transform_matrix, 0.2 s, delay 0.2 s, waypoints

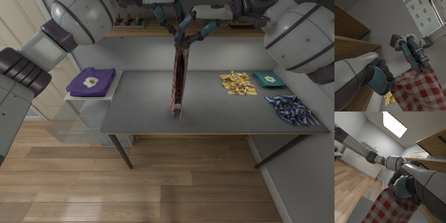R 665 -66 1287, 3 52 -85, 6 85 52, 0, tips 25 77 143, 30 89 154, 4 57 153. L 787 -47 1304, -1 -52 -85, -2 85 -52, 0, tips 23 -41 154, 29 -61 154, 10 -59 154. Base. Head 0 49. Camera 161 0 1495, 66 0 -75, 0 -100 0
right matrix: -0.998 0.055 0.034 0.665 0.065 0.851 0.521 -0.066 0.000 0.522 -0.853 1.287; gripper: 0.000; thumb: 0.025 0.077 0.143; index: 0.030 0.089 0.154; middle: 0.004 0.057 0.153
left matrix: -1.000 -0.017 -0.009 0.787 -0.010 0.852 -0.523 -0.047 0.017 -0.523 -0.852 1.304; gripper: 0.000; thumb: 0.023 -0.041 0.154; index: 0.029 -0.061 0.154; middle: 0.010 -0.059 0.154
base: 0.000 0.000 0.000
head: -0.001 0.851

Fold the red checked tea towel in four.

right matrix: -0.998 0.060 0.034 0.675 0.069 0.854 0.516 -0.126 0.002 0.517 -0.856 1.277; thumb: 0.026 0.087 0.137; index: 0.030 0.076 0.151; middle: 0.007 0.048 0.147
left matrix: -1.000 -0.013 -0.004 0.797 -0.009 0.853 -0.522 -0.107 0.011 -0.522 -0.853 1.294; thumb: 0.026 -0.082 0.135; index: 0.028 -0.036 0.141; middle: 0.007 -0.047 0.148
base: 0.000 0.000 -0.001
head: -0.003 0.851
